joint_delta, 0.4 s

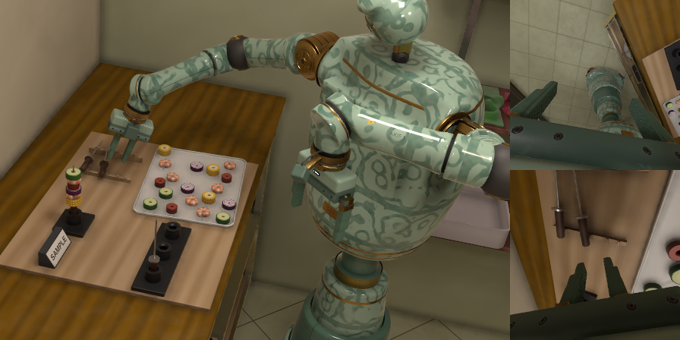R joints -3 69 -5 91 82 -72 -40, 405 -565 102, 33 -9 -94, -85 41 -33, 28. L joints 128 45 -107 108 151 -111 95, 409 211 414, 0 0 -100, 0 -100 0, 110. Torso joints 455. Base. Camera 1271 1033 1254, -54 -64 -54, -80 58 12

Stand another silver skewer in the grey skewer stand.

R603438490275613491320500 L501501500501501499500500 B500500500
